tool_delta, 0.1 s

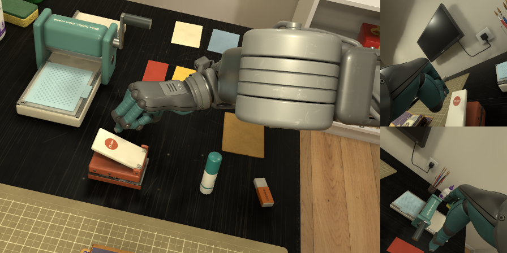R -38 428 865, -1 100 -1, -99 -1 11, 96, tips 15 -12 123, 21 106 124, 4 106 125, -13 107 122. L -33 602 588, -57 79 -24, 73 62 31, 0, tips 21 -44 80, 18 -42 122, 6 -43 75, -10 -40 66. Camera 1469, 11 70 71, 99 -15 0

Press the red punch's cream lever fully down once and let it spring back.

R500500500 L498488451500500500500t501499500i499496501m500500500r500500500
